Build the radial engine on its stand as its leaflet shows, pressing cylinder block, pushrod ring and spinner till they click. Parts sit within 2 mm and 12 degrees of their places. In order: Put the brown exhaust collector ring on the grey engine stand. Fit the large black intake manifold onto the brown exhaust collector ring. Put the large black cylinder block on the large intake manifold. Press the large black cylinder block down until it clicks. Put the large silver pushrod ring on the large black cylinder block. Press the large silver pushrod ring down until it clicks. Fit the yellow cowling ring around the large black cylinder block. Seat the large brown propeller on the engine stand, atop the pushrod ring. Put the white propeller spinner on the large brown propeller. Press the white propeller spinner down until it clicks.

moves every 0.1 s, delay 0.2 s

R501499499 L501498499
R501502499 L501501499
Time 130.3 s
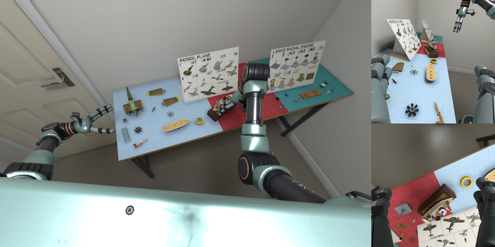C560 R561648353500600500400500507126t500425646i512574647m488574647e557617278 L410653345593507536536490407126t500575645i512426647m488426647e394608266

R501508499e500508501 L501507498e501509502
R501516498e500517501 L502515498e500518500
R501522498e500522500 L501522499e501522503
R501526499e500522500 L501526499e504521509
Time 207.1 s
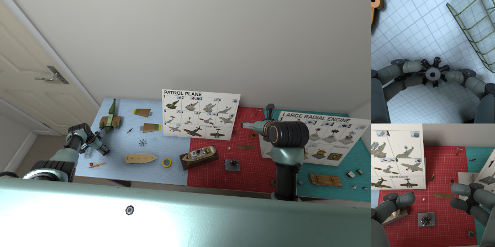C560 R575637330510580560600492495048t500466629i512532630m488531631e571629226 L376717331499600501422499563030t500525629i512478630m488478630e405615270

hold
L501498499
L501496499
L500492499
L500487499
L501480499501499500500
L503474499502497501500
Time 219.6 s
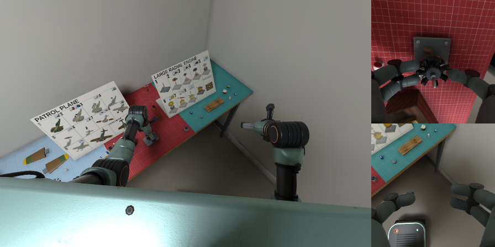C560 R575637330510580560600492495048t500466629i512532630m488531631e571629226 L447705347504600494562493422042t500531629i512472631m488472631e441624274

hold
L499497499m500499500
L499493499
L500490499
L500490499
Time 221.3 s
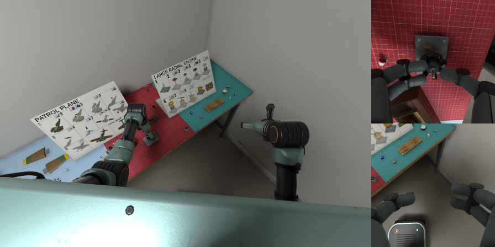C560 R575637330510580560600492495048t500466629i512532630m488531631e571629226 L447701347504600494562493422015t500517630i512484631m488484631e441624273

Lt500498499i500503499m500503499
Lt500487493i500510495m500510495
Lt500498500i500501500m500501500
Lt500501502i500497502m500498502
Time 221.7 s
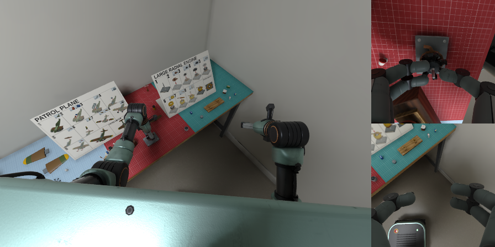C560 R575637330510580560600492495048t500466629i512532630m488531631e571629226 L447701347504600494562493422011t500516629i512488630m488487630e441624273

L500499499501500501500t500505504m500495503
L500500499504500503500t500502502
L500501499505500503500
L501503498
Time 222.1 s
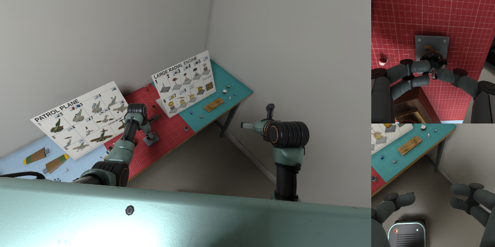C560 R575637330510580560600492495048t500466629i512532630m488531631e571629226 L447701347503600495562495422009t500514629i512488630m488488630e441624272

L501503499
L500504498501500500500
L500504499
L499504498
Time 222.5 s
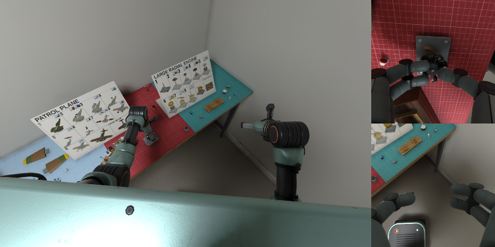C560 R575637330510580560600492495048t500466629i512532630m488531631e571629226 L447702347500600500562499421011t500515630i512487631m488487630e442625270

L499506498
L499508497
L499509497t500499501m500499501
L499510497
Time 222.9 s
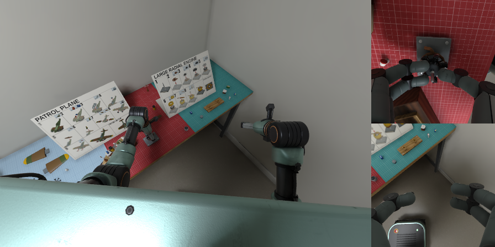C560 R575637331510580560600492495048t500466629i512532630m488531631e571629227 L447703348500600501562500421011t500515629i512487630m488487630e442625270

L499511496
L499513496t500499501i500500501
L499514496t500497500i500502500m500501501
Lt500497500
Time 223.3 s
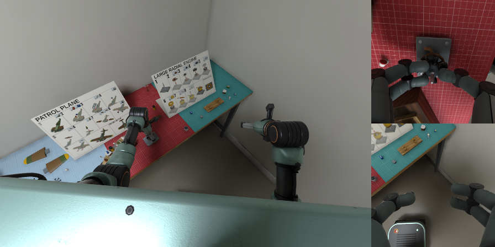C559 R575637331509579560600492495048t500466629i512532630m488531631e570629227 L447703348500600501562501421011t500515628i512486629m488487629e442625271

L499513496498500500500m500501501
hold
hold
L499505497
L499498499t500498501i500502501
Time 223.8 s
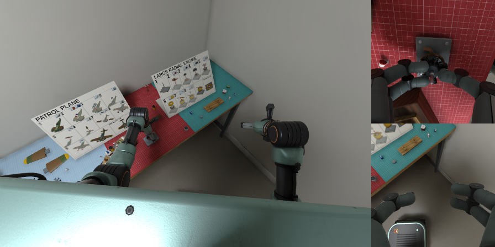C559 R575637331509579560600492495048t500466629i512532630m488531631e570629227 L447703348500600501562501421011t500515627i512486628m488488628e442625271

L500496500t500500499i500501500m500501500
Lt500501499i500499499m500499499
L499496498t500503499i500497499m500497499
L499496497t500512501i500488501m500487501
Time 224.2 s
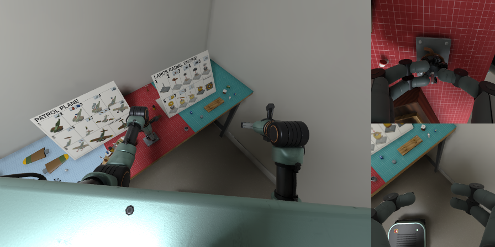C560 R575637330510580560600492495048t500466629i512532630m488531631e571629226 L447702347500600500562500421010t500515627i512487629m488488628e443625269

L500496498t500514503i500487502m500485502
L500495499i500489502
L500490500501500500500i500494501m500493501
L499484500502500500500t500502500
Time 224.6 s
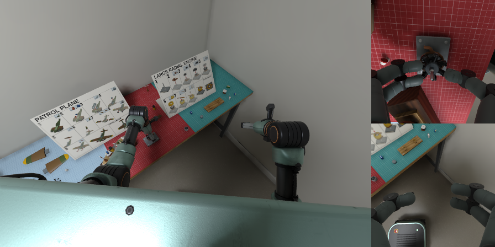C560 R575637330510580560600492495048t500466629i512532630m488531631e571629226 L447701347500600500562500421036t500528630i512475630m488475630e442625269

L498476500503498500500
L495469500505495500500i500499500
L490469502510489500500
L484471506516484500500
